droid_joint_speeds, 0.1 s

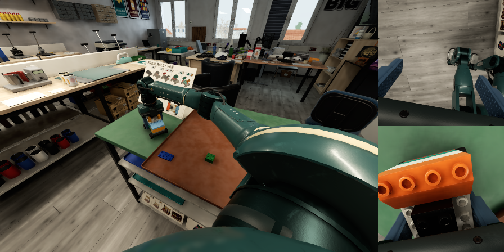R joints 80 33 -74 54 -103 94 -150, 607 -302 901, 1 0 -100, -18 -98 0, 67. L joints 133 90 -109 137 108 -106 50, 272 331 1022, 1 0 -100, 1 -100 0, 110. Torso joints 357. Base. Head -44 37. Camera 92 -60 1298, 57 -55 -60, -69 -72 0

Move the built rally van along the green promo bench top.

[0.00, 0.00, 0.00, 0.00, 0.00, 0.00, 0.00, 0.27, 0.00, 0.00, 0.00, 0.00, 0.00, 0.00, 0.00, 0.00, 0.000, 0.000, 0.000, 0.00, 0.00, 0.00]
